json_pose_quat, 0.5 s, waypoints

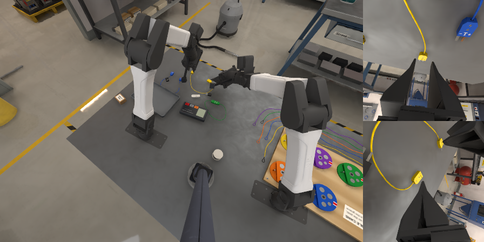R 484 142 36, 41 69 -59, 27 53 80, 0. L 497 277 33, 51 0 -86, -2 100 -1, 28. Camera -103 30 626, 42 22 -88, 46 -89 0
{"right": {"position": [0.484, 0.142, 0.036], "rotation": [0.128, 0.221, 0.865, 0.432], "gripper": 0.000}, "left": {"position": [0.497, 0.277, 0.033], "rotation": [0.263, -0.009, 0.965, -0.003], "gripper": 0.028}}

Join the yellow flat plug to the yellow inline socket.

{"right": {"position": [0.492, 0.110, 0.041], "rotation": [0.159, 0.210, 0.875, 0.407]}, "left": {"position": [0.498, 0.250, 0.056], "rotation": [0.207, 0.254, 0.945, 0.011]}}
